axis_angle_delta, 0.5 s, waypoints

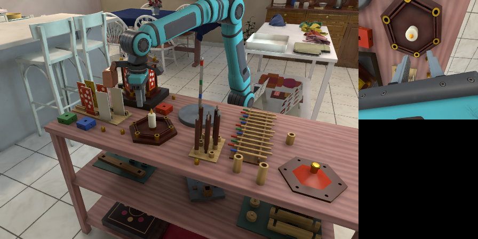R 783 -293 908, 0 0 -100, 96 28 0, 36. Camera 1522 172 1336, -79 -33 -51, -38 93 0

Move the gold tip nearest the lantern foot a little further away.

position: 4.5 -7.7 -9.4; rotation: -0.01 0.00 1.00 19.0
